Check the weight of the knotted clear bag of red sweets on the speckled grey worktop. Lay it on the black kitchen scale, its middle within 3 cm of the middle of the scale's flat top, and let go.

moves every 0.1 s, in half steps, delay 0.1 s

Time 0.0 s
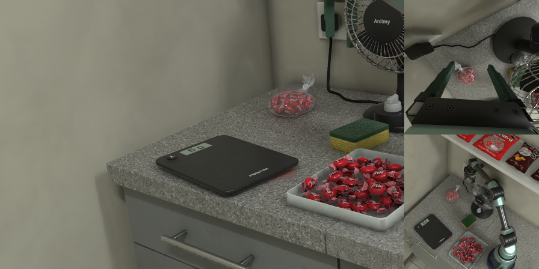C520 R565583598498600507531507405080

hold
R488506502500486500500
R472514502502466498500
R462518502502454498500
R458518503504448497500
R460518502504448497500
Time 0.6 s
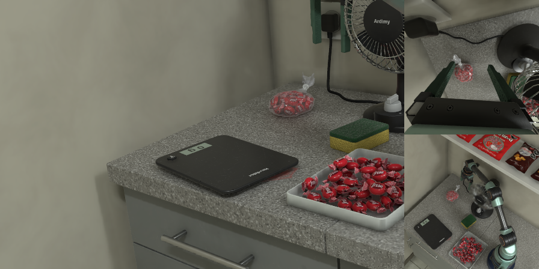C520 R558586599498600507554507416080

R464516502506448497500
R470514501508448499500
R473512498508448499500
R477510495510448498500
R481508495512450498500
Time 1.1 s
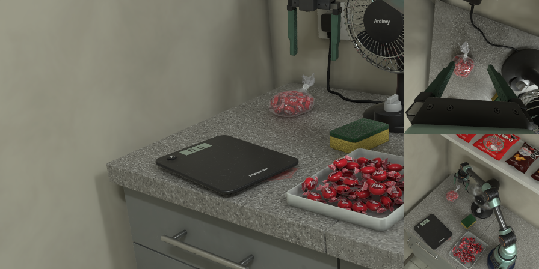C520 R550590598495599512588510453080

R483508493514450498500
R481508493516450498500
R478510491515450496500
R478512489517450495500
R476512490520452497500
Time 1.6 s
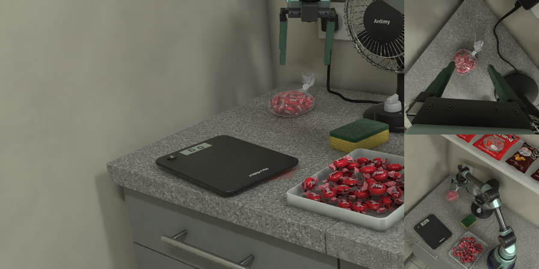C520 R545592597491597521599510495080

R472514488522454497500
R478512489515466496500
R491504495508484499500
hold
hold
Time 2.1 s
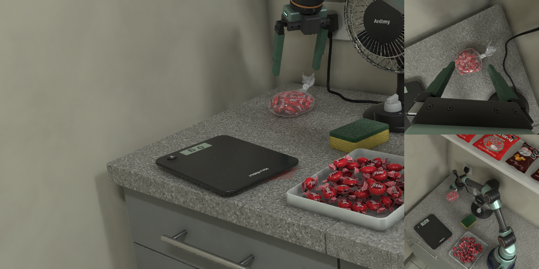C520 R540595594485594532595505531080

R494518489498500500500
R489536481498498500500
R488550490500496500500
R490558504
R493556509
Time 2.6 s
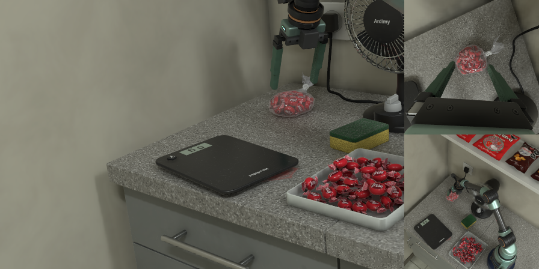C520 R538603592484594531594505532080

R494546511
R495536509
R497530507500500500490
R499518504500500500490
R500510502500500500490
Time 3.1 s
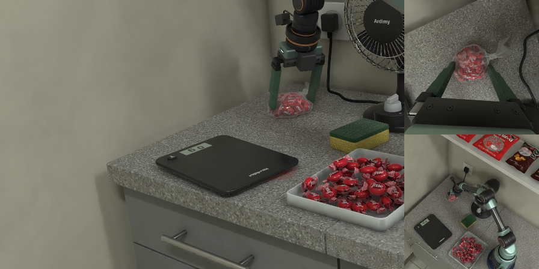C520 R537613594484594531594505532070

R502508500500500500490
R502506498498500500490
R502504498498500500490
R502502500500500500490
R502502500500500500490
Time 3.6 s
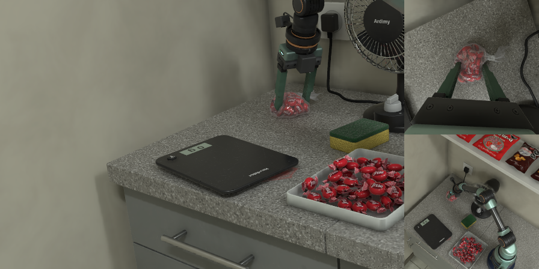C520 R537614595484594531595505532050

R502502498498500500490
R500502498498500500492
R500502500
R500502500500500500500
hold
hold
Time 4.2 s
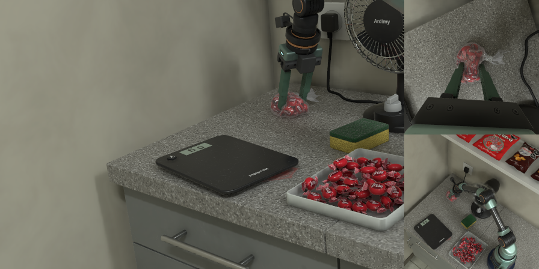C520 R537614594484594531595505532035

hold
R500500500
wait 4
R500482500500500500497
R500462498500500500496
R495448493500498500509
R492440487500498500497
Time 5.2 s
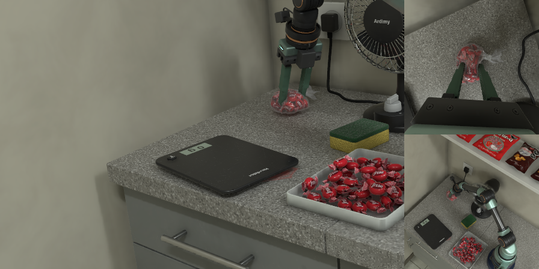C520 R537610594484594531595505532032

R489444483500496500500
R489456480500496500500
R492474485
hold
hold
